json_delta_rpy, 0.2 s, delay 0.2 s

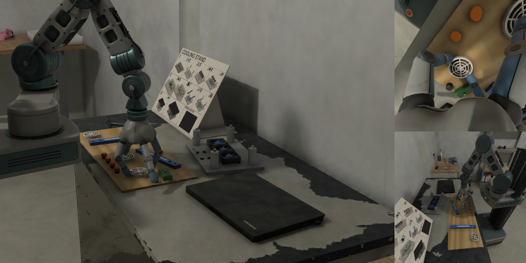R 341 -58 28, -1 0 -100, 99 -12 -1, 53, tips 0 -35 158, 124 0 138, 0 36 158, -124 0 138. Base. Camera -310 -1392 641, 51 80 -32, 84 -54 1

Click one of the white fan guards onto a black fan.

{"arm": {"position": {"x": 41.7, "y": 1.5, "z": 20.2}, "rotation": {"roll": -0.1, "pitch": -0.1, "yaw": -1.7}, "grip": 0.23}}
